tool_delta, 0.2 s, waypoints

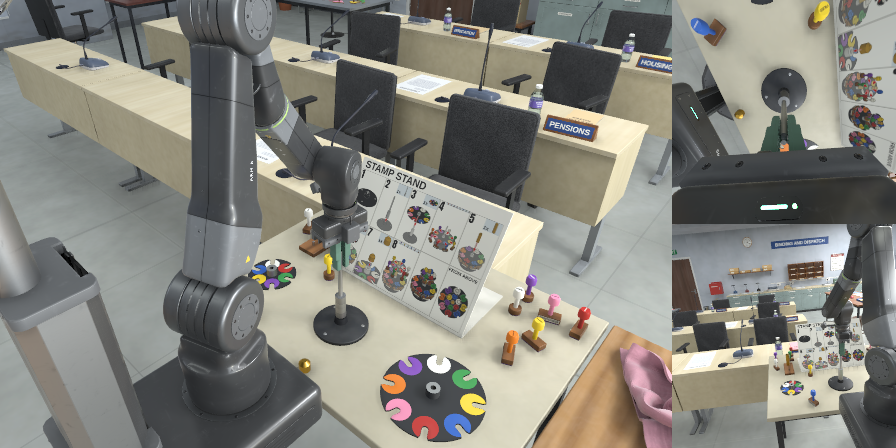R -1 663 855, 0 100 0, 79 0 61, 10. Base. Camera 850, -1 55 83, 100 2 0

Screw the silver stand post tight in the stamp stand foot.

R502501500500500562490 B500500500
